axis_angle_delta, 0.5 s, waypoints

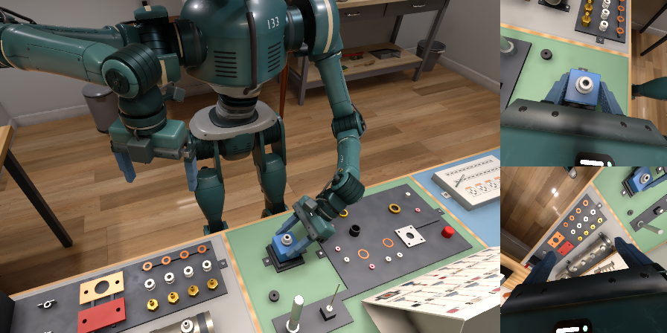R 399 -273 1142, 0 -1 -100, 50 86 -1, 110. L 442 -17 863, 1 -71 -71, -100 0 -1, 56. Base. Camera 829 -256 1539, -69 25 -68, 34 94 0

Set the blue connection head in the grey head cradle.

right position: 0.0 0.0 0.0
left position: -0.1 0.1 -1.1; rotation: -0.01 -0.07 1.00 0.5; gripper: 4.7
base: 0.0 0.0 0.0
